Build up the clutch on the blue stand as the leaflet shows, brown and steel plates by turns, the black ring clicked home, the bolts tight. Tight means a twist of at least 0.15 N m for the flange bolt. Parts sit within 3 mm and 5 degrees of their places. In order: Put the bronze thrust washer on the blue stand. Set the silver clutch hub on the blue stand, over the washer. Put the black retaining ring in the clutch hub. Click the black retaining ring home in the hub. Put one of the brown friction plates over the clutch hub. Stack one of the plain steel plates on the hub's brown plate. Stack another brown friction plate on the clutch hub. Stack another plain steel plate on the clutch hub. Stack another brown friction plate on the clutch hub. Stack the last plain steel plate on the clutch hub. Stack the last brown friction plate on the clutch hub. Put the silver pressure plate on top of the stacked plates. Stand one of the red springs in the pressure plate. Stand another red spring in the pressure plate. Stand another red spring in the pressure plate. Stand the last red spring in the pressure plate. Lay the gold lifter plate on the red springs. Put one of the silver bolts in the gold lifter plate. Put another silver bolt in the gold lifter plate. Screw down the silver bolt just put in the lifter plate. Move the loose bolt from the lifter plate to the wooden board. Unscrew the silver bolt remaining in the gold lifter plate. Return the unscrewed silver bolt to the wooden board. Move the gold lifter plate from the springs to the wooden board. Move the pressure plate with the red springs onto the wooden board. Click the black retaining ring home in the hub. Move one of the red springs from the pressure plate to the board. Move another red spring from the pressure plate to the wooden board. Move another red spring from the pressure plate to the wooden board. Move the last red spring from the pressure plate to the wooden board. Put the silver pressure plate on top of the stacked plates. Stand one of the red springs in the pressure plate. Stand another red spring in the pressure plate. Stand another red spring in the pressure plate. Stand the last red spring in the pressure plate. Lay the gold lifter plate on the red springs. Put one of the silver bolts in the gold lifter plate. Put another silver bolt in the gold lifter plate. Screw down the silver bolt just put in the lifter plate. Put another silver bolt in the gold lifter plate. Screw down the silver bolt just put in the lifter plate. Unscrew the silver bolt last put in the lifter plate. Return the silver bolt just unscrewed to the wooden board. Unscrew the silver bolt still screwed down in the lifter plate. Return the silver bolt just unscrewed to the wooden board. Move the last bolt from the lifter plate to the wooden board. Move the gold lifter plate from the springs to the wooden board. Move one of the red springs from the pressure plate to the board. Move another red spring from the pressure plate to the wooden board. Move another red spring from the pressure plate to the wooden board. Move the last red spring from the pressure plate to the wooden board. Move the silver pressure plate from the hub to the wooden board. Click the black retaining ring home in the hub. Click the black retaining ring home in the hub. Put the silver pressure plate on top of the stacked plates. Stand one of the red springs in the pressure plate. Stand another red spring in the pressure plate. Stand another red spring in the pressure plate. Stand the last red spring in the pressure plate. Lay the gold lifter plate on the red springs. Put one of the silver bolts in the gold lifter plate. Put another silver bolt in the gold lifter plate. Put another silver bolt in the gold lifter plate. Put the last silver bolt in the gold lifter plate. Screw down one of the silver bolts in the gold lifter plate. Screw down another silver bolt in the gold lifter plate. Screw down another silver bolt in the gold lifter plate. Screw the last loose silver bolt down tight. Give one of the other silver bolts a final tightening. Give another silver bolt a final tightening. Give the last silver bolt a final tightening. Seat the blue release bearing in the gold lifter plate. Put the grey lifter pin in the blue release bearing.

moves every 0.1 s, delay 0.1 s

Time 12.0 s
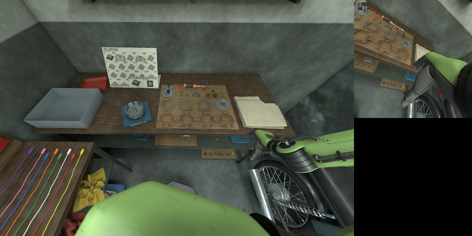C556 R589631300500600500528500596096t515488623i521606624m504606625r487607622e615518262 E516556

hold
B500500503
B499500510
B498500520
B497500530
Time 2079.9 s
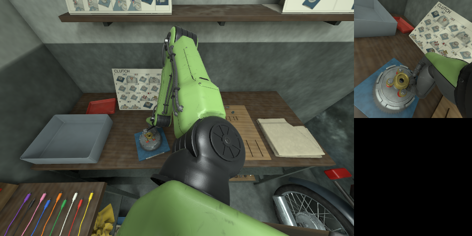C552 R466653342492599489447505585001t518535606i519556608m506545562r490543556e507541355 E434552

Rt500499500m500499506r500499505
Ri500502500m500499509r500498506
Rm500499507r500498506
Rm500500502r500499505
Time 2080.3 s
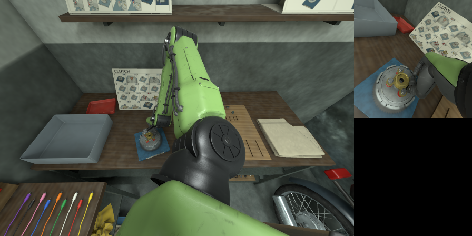C552 R466653342492599489447505585005t518532606i518562608m506544568r490541560e507541355 E434552

Rm500500502
Rm500500502r500500502
Rr500500501
Rm500500502
hold
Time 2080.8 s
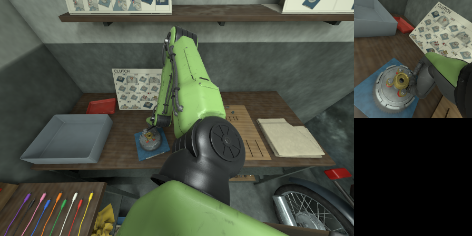C552 R466653342492599489447505585005t518532606i518562608m506543573r490540566e507541355 E434552

R500500499501498499500
R499500499503495497500
R499500499504492496500
R499500499505491496500
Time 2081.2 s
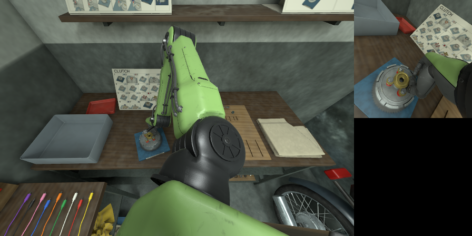C552 R466653342495599491443504582005t518532606i518562608m506543574r490540566e505540355 E434552

R499500500504489495500
R499500500504486494500
R500499500502483495500
R500499500499482496500
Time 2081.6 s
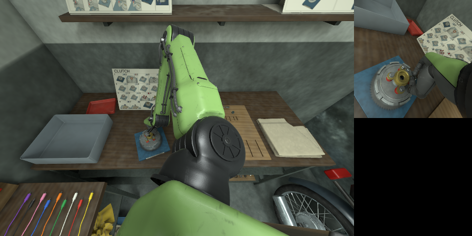C552 R466653342504600497429505570005t518532606i518562608m506543574r490540566e504540354 E434552

R500500500497483499500
R500500500496483501500
R500500500496482503500
R499500500498482505500
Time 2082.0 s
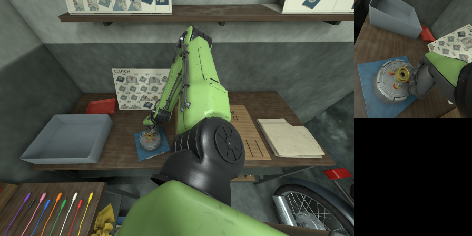C552 R466653342507600494413509549005t518532606i518562608m506543574r490540566e518541355 E434552

R500500499500483506500
R500500499502483506500
R499501499505483504500
R499500499506483501500
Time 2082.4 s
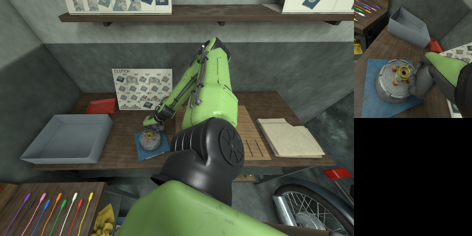C552 R466653342500600496403501525005t518532606i518562608m506543574r490540566e535549354 E434552

R499500499507483499500
R499500499507483499500
R499500499505487499500
hold
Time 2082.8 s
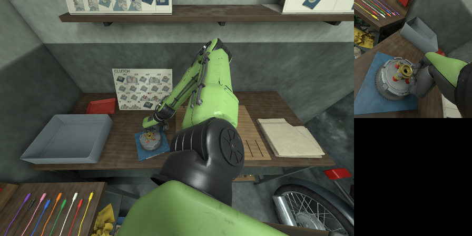C552 R466653342500600506400500500005t518532606i518562608m506543574r490540566e536549354 E434552

R500500500501499500500
hold
Rt500505500i501494500
hold
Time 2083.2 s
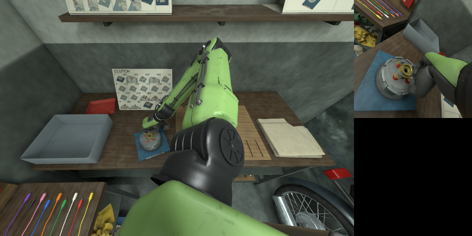C552 R466653342500600508400501497005t518532606i518561608m506543574r490540566e535549354 E434552

Ri501494500
Ri500494499
Rt500499499i500497498
Rt500501498i500496497m500500498r500500498
Rt501502497i501496496m500500497r500500497
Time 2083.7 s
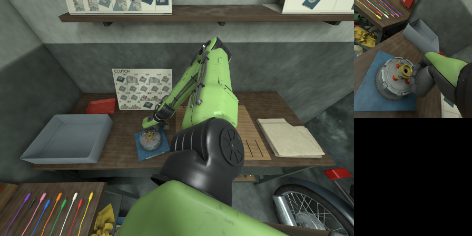C552 R466653342500600508400501497000t517535607i518556609m506543574r490540566e535549354 E434552

Rt500505498i501493497m500500497
R501500500498503500500t500506498i501493497m500500497r500500497
R501500500496510501500m500500497r500500497
R501501500494514501500t501507497i502492496m500500497
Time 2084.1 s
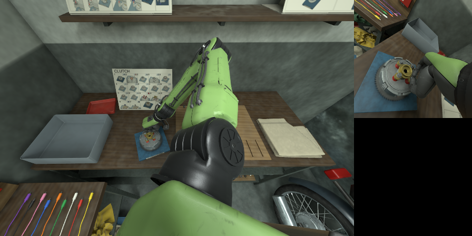C552 R466653342501600506400501501000t517535606i518556609m506543570r490540562e535549354 E434552

R501501501493516502500t501508496i502491495m500500497r500500497
R502501501493516500500m500500497
R502501500494516497500
R501501500496516495500m500500497r500501498
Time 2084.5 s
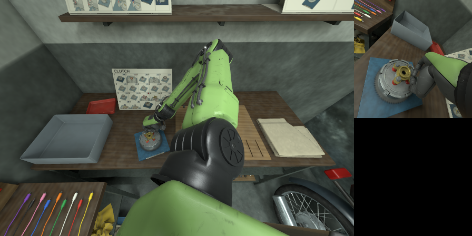C552 R466653342500600496403501524000t518536606i519556609m506543566r490540559e537550353 E434552

R501501500499517494500
R501500499501517495500
R501500499502516496500m500501499r500501499
R501500499503516498500
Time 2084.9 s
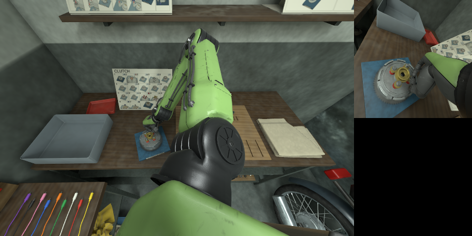C552 R466653342506600494412509547000t518536607i519556609m506543564r490541557e524543355 E434552

R501500499504517499500
R501500499503517501500m500501499r500501499
R501501499502516503500
R501501500499515505500
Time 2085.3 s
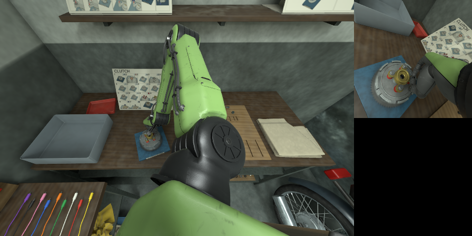C552 R466653342505600497427506568000t518536607i519556609m506545563r490542556e508540355 E434552

R501501500496515506500
R501501500496512505500t500504498i500495497
R501501500498506502500t500501500i500500501
Rt500498500i500502500
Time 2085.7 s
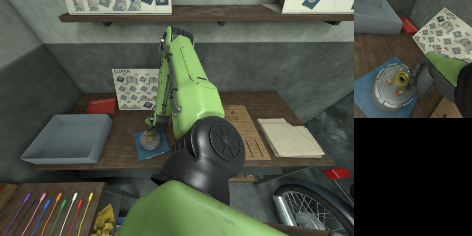C552 R466653342497600493441504580000t517535606i519556609m506545562r490543556e504540354 E434552

R500500499500500500500t500497500i500503500
Rt500495500i500505500
R500500500t500498500i500505500m500500501r500499501
Ri499503499m500499505r500499505
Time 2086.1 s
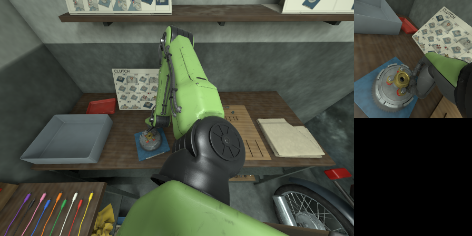C552 R466653342497600492441504581005t517532606i519560609m506545562r490543556e503540354 E434552

Rm500499508r500498507
Rm500499508r500498507
Rm500500506r500499505
Rm500499504r500500503
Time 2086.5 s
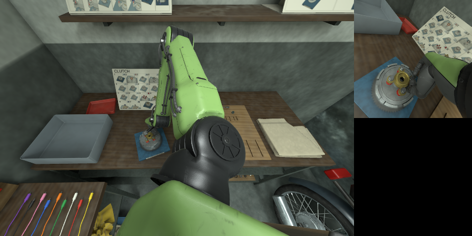C552 R466653342497600492441504581005t517532606i518562608m506544570r490540563e504540354 E434552

Rm500500502r500500502
Rm500500502
hold
R500500500500499500500
R500500500502493497500
R499500499504487495500
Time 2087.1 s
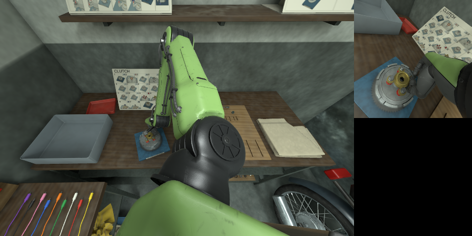C552 R466653342497600492441504580005t517532606i518562608m506543574r490540566e504540354 E434552

R499500499503484494500
R499500500501483495500
R500499501499484497500
R500500500497484499500
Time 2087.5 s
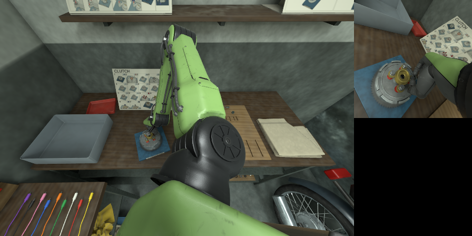C552 R466653342506600497425507566005t517532606i518562608m506543574r490540566e507539355 E434552

R500500500496484501500
R499500500497484502500
R499500499497484504500
R500500500498484505500
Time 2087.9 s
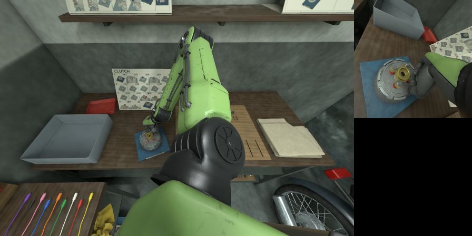C552 R466653342507600494411510545005t517532606i518562608m506543574r490540566e520542355 E434552

R500500500501484507500
R500500499503484507500
R500500499505484504500
R499500499506484501500
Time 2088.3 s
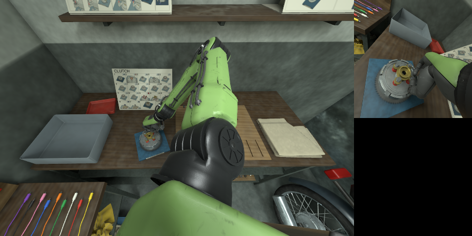C552 R466653342500600495403501522005t517532606i518562608m506543574r490540566e536549354 E434552

R498500499506484499500
R499500499506486498500
R500500499504491499500
hold
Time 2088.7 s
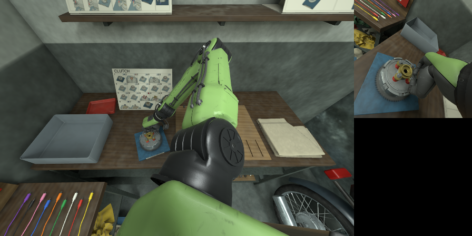C552 R466653342501600504400501499005t517532606i518562608m506543574r490540566e535549354 E434552

hold
Rt500504500i500496500
Rt500505500i500495500
Ri501495500
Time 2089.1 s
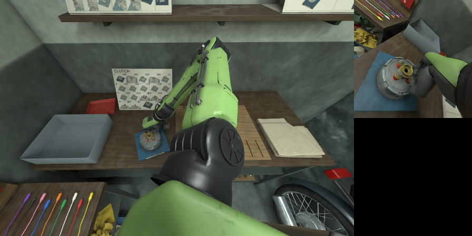C552 R465653342500600506400501496004t517533606i518561608m506543574r490540566e535549354 E434552

Rt500499500i501495500
Rt500497500i500495500
Rt500500498i500498498
R500500500t501503498i501496497m500500497r500501498
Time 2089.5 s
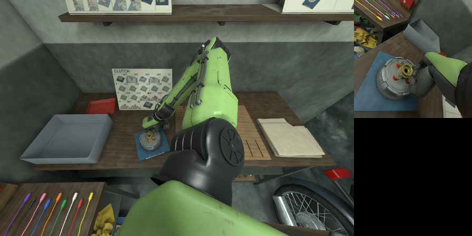C552 R465653342500600506400501496001t517534607i519556609m506543574r490540566e535549354 E434552

Rt501504498r500500497
R501500500500501500500t501506498i501494497m500500497
R501500500497507501500m500500497r500500497
R501500500495512501500t500507497i501493496m500500497r500500497
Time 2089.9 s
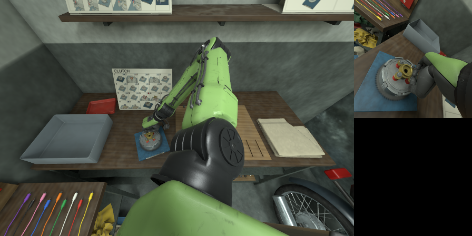C552 R465653342501600506400501497000t518535606i519556608m507543571r490540563e535548354 E434552

R501500500494515501500i502492496m500500497
R501500500494516501500m500500497r500500497
R501500500494516498500t501507497m500500497
R501500500495515495500m500500497r500501497
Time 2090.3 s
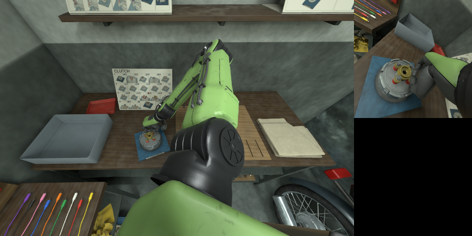C552 R466653342499600497402500518000t518535606i520556608m507544568r490540560e537550353 E434552

R500500500498515494500
R500500499501516494500m500501498
R501500499502516495500m500501498r500501499
R501500499503516497500
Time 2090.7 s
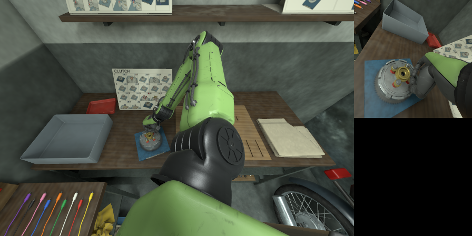C552 R466653342506600493409508540000t518535606i520556608m507544565r490541557e525544355 E434552

R501500499503515498500
R501500499503515500500r500501499
R501500499503516501500
R501500499501516503500
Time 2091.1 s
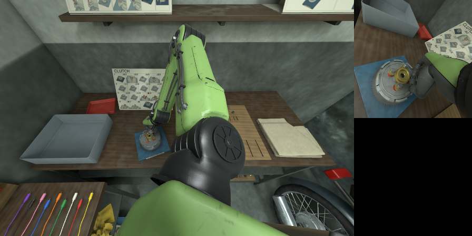C552 R466653342507600496421508560000t518535606i520556608m507545563r490542556e511540355 E434552

R501500499498515505500
R502500500496515506500
R502500500495515506500
R501500500495514506500t500505497i500494496
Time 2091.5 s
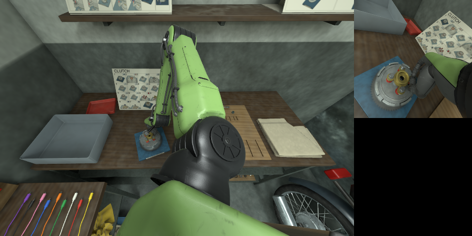C552 R466653342499600493437505577000t518536606i520556608m507545563r490543556e506540354 E434552

R501500499496509504500t500502499i500498499
Rt500499500i500501500
Rt500498500i500502500
Rt500495501i500504500
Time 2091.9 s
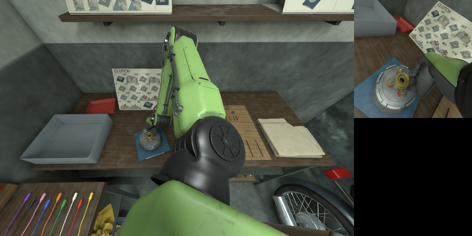C552 R466653342492599488448506585000t518536606i520556608m507545563r490543556e507541355 E434552

R500500500t500498500
Rt500499500i500504500m500500502r500499502
Ri499502500m500499506r500499505
Rm500498507r500497506
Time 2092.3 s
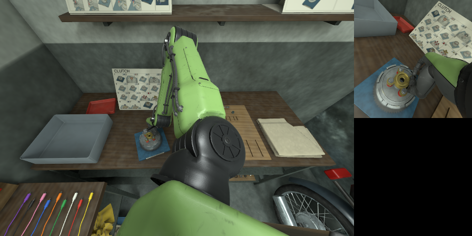C552 R466653342492599488448506585005t518533606i520560608m507545563r490543556e506541355 E434552

Rm500499507r500498506
Rm500500505r500499505
Rr500500504
Rm500501502
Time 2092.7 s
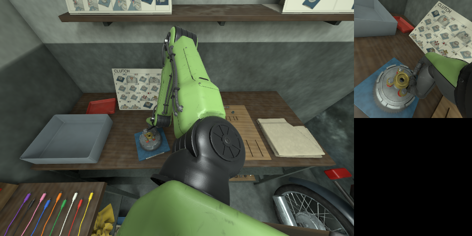C552 R466653342492599488448506585004t518533606i519561608m507543572r490540563e506541355 E434552

R500500500501499499500i499500499
R499500500502496498500
R499500499503493497500
R499499499504491496500
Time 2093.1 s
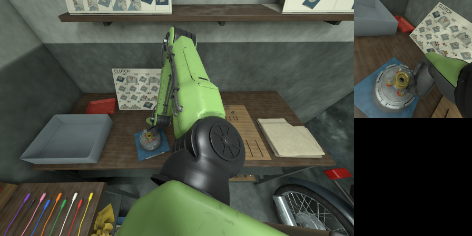C552 R466653342494599490445505584005t518533606i518561608m507544574r490540566e506541355 E434552

R499499499505490495500
R499499500505487495500
R499500500503485494500
R499500500500483495500
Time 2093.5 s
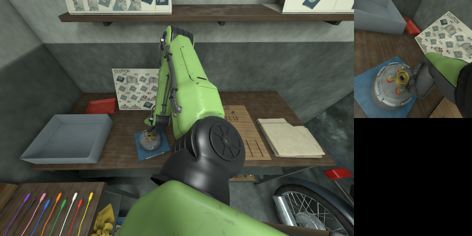C552 R466653342502600496433504574005t518533606i518561607m507544574r490540566e504540354 E434552

R500499500498483497500
R500499501497483499500
R500500500496482501500
R500500500496482504500
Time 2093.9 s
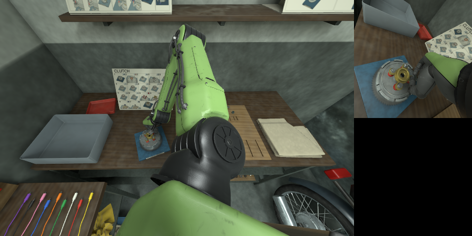C552 R466653342508600496417509555005t518533606i518561607m507544574r490540566e515540355 E434552

R500500500498483506500
R500499499501483506500
R500500499504483506500
R499500499506483503500
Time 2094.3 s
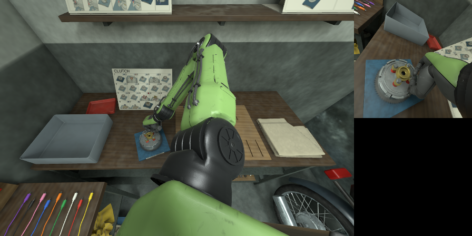C552 R466653342502600495405504531005t518533606i518561607m507544574r490540566e532547354 E434552

R499500499507483500500
R499500499507482499500
R499500499507484499500
R500499499504490499500
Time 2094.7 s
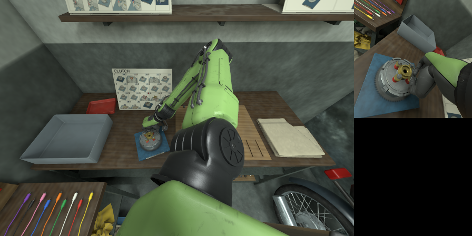C552 R466653342500600505400500505005t518533606i518561607m507544574r490540566e536549354 E434552

hold
R500500500
Rt500504500i501496500
Rt500505500
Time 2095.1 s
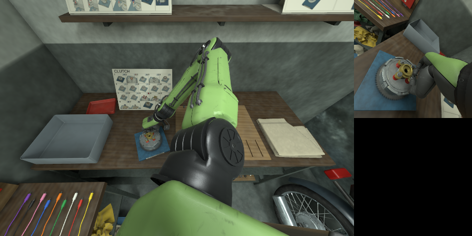C552 R466653342500600508400501496005t518533606i518561607m507544574r490540566e535549354 E434552

Ri501496500
Ri500496500
Rt500497500i500496501
Rt500499499i500499499
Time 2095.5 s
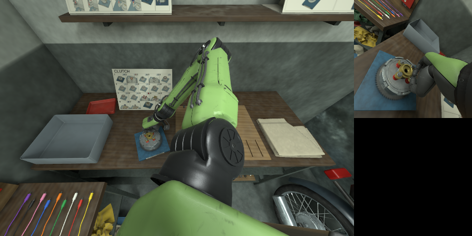C552 R466653342500600508400501496000t518536607i519557608m507544574r490540566e535549354 E434552

Rt501502497i501496497m500500498r500500498
Rt501506496i501494495m500500497r500500497
Rt501505497i501495497m500500497
Rt500505498i501494497m500500497r500500497
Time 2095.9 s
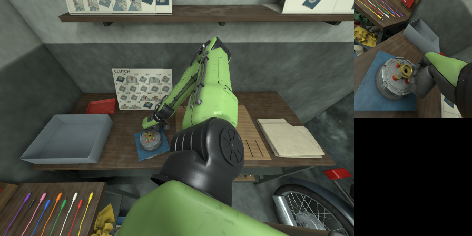C552 R466653342501600508400501496000t518535605i519556608m507544572r490540563e535549354 E434552

Rt500506498m500500497r500500497
Rm500500497
R500500500500501500500m500500497r500500497
R500501500498507501500m500500497
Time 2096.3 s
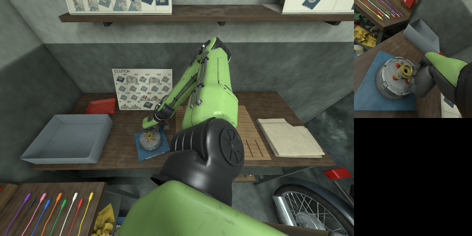C552 R466653342501600508400501496000t518536606i519556608m507544568r490540560e535549354 E434552

R500501501495513501500i501493496m500500497r500501497
R501500501493515501500m500500497
R501500501493516501500t501507496i502492496
R501501501493516499500t501506497i502493497m500501498r500501499
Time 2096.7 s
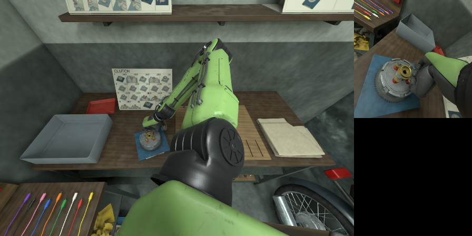C552 R466653342500600500401500515000t517536606i519556608m507544564r490541557e536550354 E434552

R501501501494516497500i501494497
R501500500497516495500t500505497r500501499
R500500500500517494500r499501499
R500500500502517495500t500506496i501493496
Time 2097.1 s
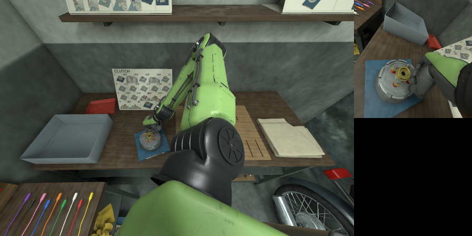C552 R466653342504600493408506538000t518536606i519556608m507545563r490542556e530546355 E434552

R500500500503516496500t500507496i501492496
R501500500504516498500
R501500499504516500500
R501500499502516502500t500505497i501495497
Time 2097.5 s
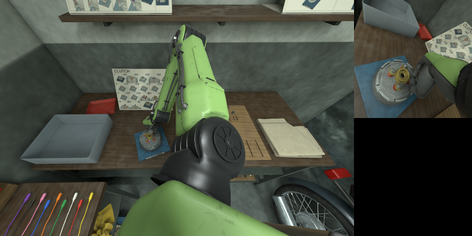C552 R466653343507600496420508560000t518536606i519556608m507545563r489543556e513540355 E434552

R501501499500516504500t500504498
R501501500498516505500t500503498i501497498r501500501
R501501500496514506500t500502499m500500501r500500501
R501501500497509504500t500501500i500499500m500500501
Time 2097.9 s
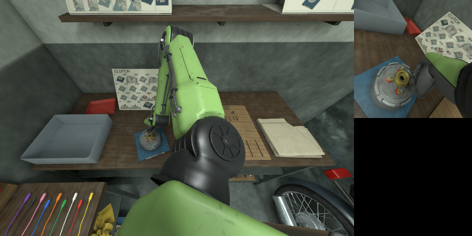C552 R466653342500600495436504577000t518535606i519556608m507545563r490543556e503540354 E434552

Rt500499500i499501500m500500499r499500499
R500500499t500498500i499503500m500500499r500500499
Rt500496500i499504500
Rt500498500i499505500m500499502r500499501
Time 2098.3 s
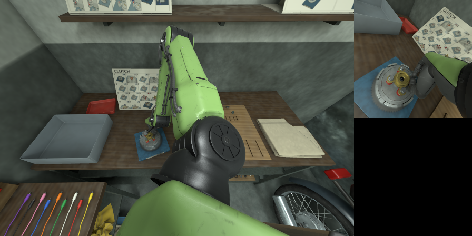C552 R466653342497600493441504580002t517534606i518558608m507545562r489543556e503540354 E434552

Rm500499506r500499505
Rr501497506
Rm500500506r501498507
Rm499500506r501499505
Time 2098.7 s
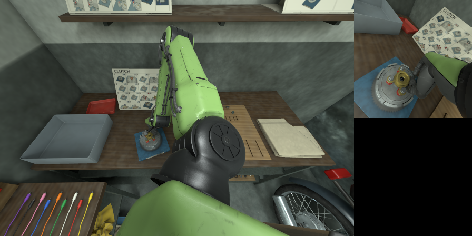C552 R466653342497600493441504580005t517533606i518562608m507544568r490540561e503540354 E434552

Rr500500504
Ri500499500
Ri500499500m500500502
Rr500500501
hold
R500500500501496499500
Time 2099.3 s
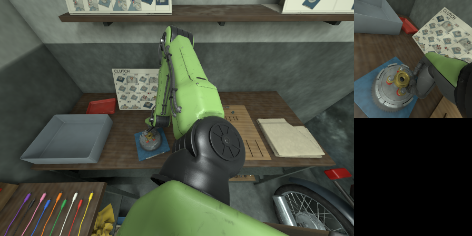C552 R466653342497600493440504580005t517533606i518562608m506543574r490540566e503540354 E434552

R499500500503490496500
R499500500503485494500
R499500499502484495500
R500500500500484496500
